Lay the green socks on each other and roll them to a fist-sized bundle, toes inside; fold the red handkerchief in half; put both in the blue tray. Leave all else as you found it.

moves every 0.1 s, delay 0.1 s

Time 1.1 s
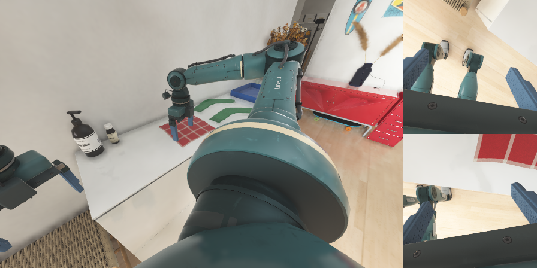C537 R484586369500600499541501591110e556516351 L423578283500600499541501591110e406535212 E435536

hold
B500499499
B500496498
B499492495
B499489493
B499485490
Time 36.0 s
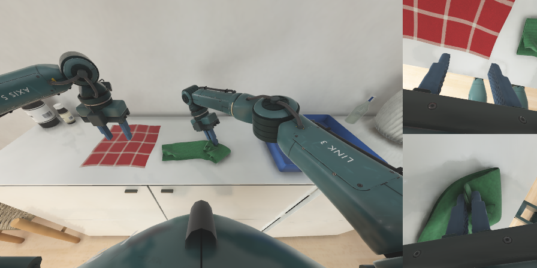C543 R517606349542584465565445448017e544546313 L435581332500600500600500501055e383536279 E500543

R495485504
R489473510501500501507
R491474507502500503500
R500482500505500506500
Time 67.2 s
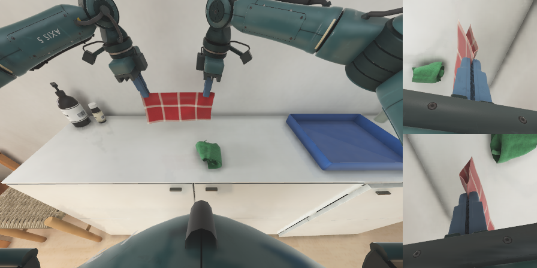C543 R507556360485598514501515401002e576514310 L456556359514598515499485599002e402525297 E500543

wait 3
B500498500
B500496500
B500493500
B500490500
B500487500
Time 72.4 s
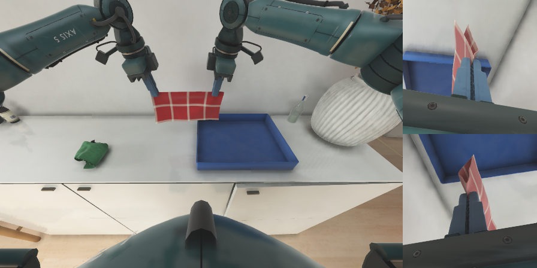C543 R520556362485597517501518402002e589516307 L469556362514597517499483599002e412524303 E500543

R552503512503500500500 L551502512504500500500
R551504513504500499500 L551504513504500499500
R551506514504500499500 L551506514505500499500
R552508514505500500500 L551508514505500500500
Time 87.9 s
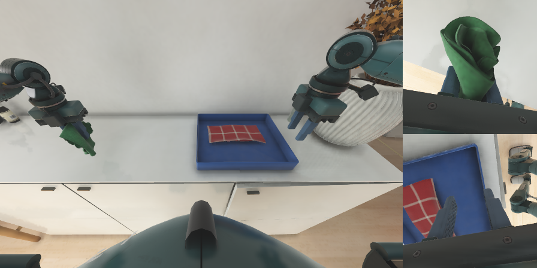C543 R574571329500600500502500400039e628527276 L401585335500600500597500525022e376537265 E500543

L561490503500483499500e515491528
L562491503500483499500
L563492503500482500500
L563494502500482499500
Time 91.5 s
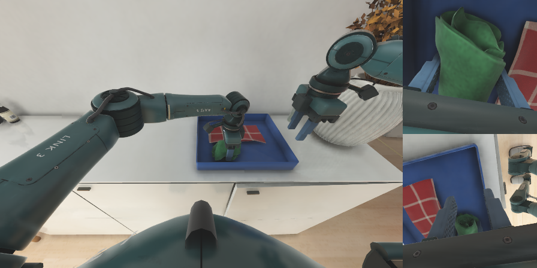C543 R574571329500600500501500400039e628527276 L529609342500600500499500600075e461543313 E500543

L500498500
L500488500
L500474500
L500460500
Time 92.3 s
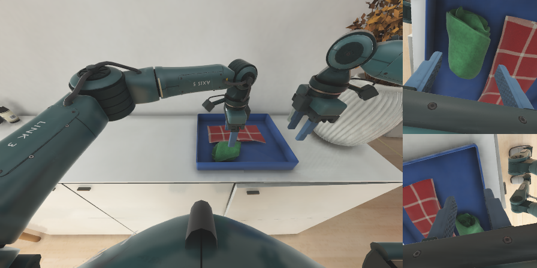C543 R574571329500600500502500400039e628527276 L527581340501600500499500600075e456528313 E500543

L471465477
L471475476
L476483480
L486491489
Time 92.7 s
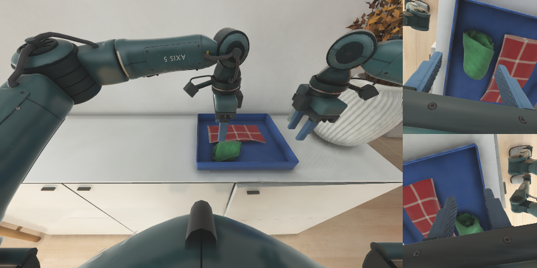C543 R574571329500600500502500400039e628527276 L516569330501600500499500600075e443521311 E500543

L495498496
hold
hold
hold
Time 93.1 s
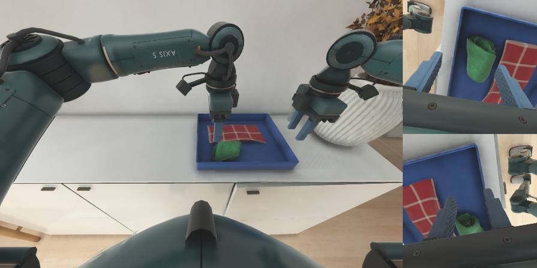C543 R574571329500600500501500400039e628527276 L514569329501600500499500600075e441520311 E500543

hold
hold
hold
hold
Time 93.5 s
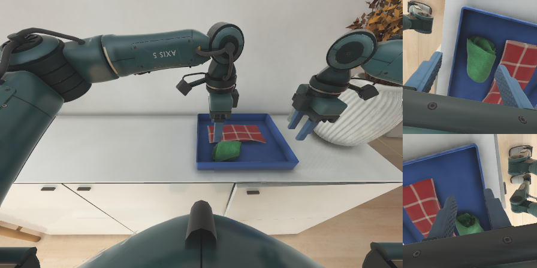C543 R574571329500600500502500400039e628527276 L514569329500600500499500600075e442520311 E500543

hold
hold
hold
hold
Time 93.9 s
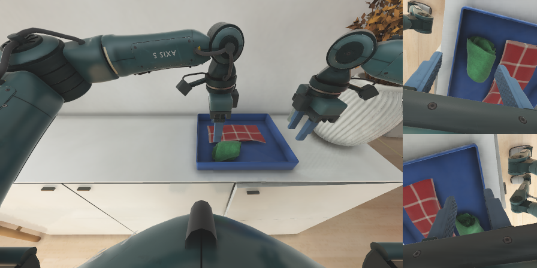C543 R574571329500600500502500400039e628527276 L514569329500600500499500600075e442520311 E500543

done
